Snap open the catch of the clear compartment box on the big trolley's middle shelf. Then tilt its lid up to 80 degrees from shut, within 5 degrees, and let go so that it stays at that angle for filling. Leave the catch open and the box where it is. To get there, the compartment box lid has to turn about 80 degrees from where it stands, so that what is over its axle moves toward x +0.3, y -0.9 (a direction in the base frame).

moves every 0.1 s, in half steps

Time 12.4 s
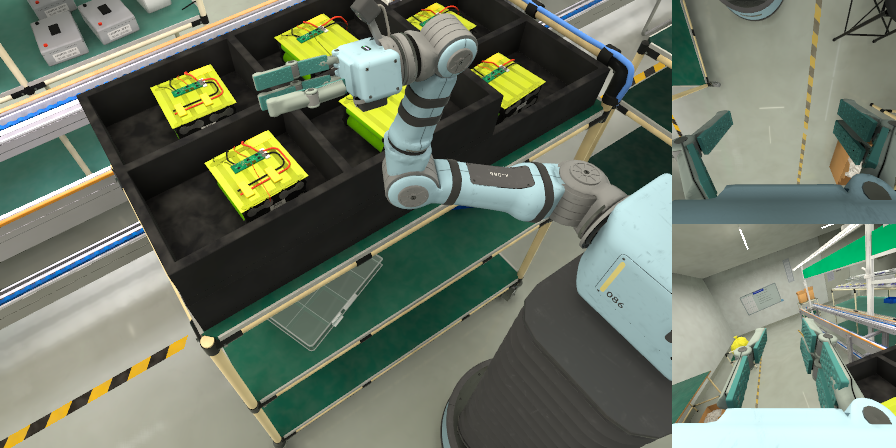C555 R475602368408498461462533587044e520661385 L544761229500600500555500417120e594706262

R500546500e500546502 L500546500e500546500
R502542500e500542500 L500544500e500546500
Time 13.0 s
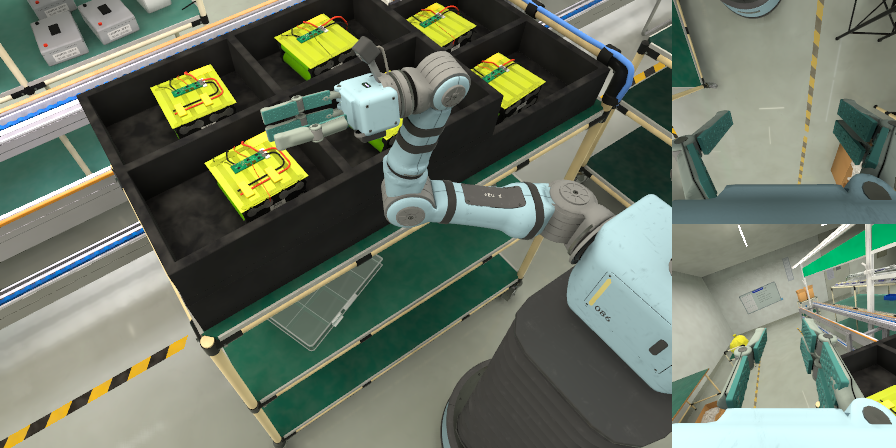C555 R475615368408497461462533587044e520675385 L544775229500600500555500417120e594719262

R500544502e500544500 L502546500e500546500
R502544500e500544500 L502544500e500546500
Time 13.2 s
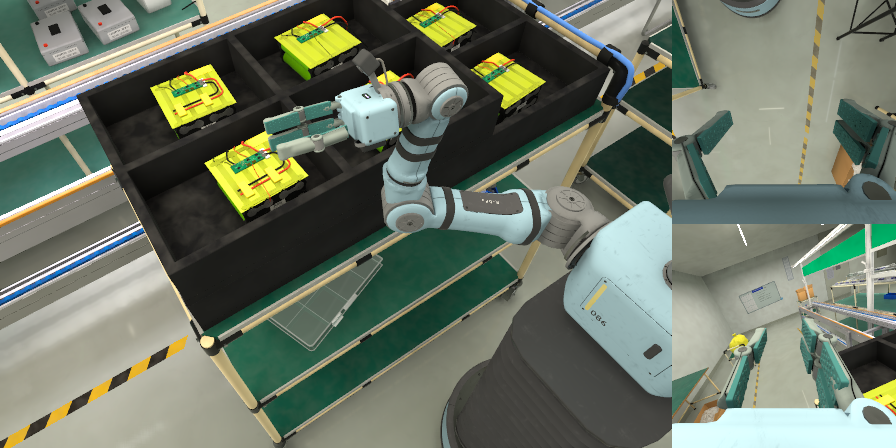C555 R475619368408498461462533587044e520680386 L544779229500600500555500417120e594724262

R502540500e500540500 L500538500e500542500
R502540500e500540500 L500540500e500542500
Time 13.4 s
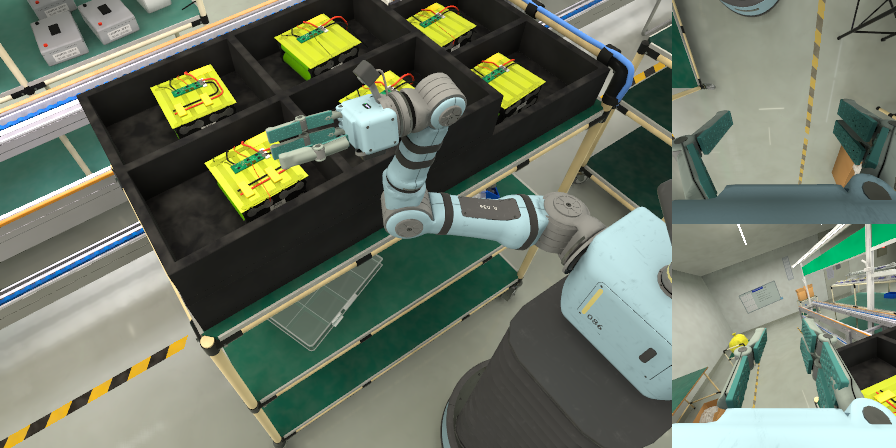C555 R476623368408497461462533587044e520684385 L544783229500600500555500417120e594729262

R500542500e500542500 L500544500e500542500
R500542500e500542500 L500542500e500542500
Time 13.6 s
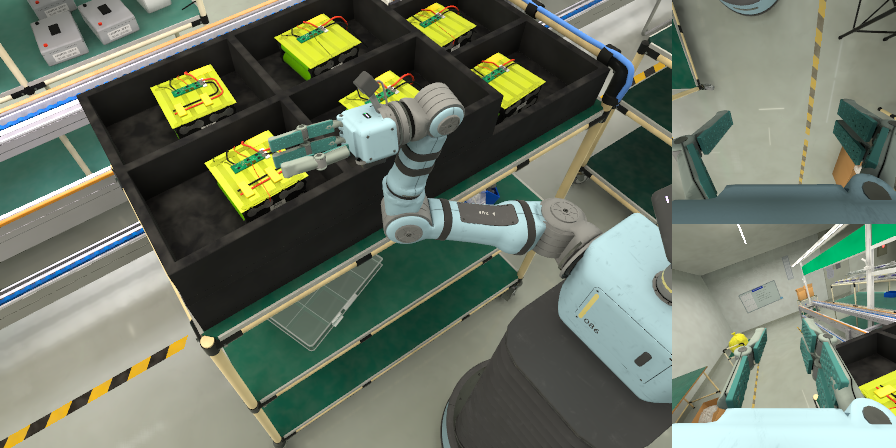C555 R476628368408497461462533587044e520689385 L544787229500600500555500417120e594733262

R500540500e500540500 L500540500e500542500
R500542500e500542500 L500542500e500542500
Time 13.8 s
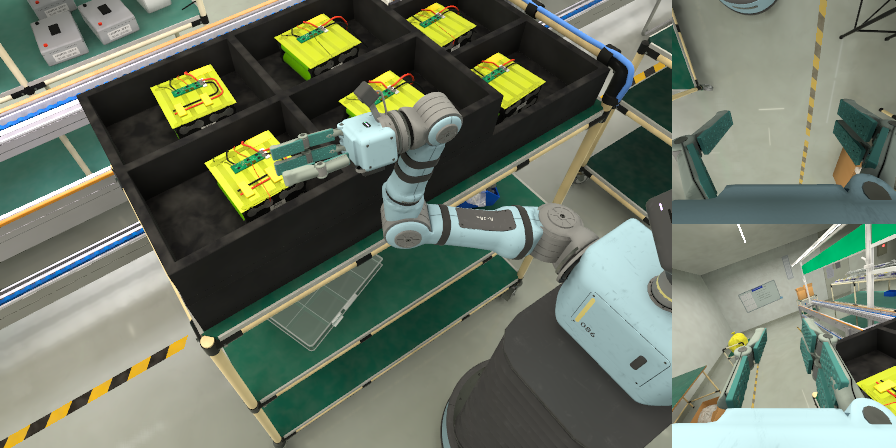C555 R475633368408497461462533587044e520693385 L544793229500600500555500417120e594737262

R500540500e500542500 L500542500e500542500
R500542500e500542502 L500542500e500544500
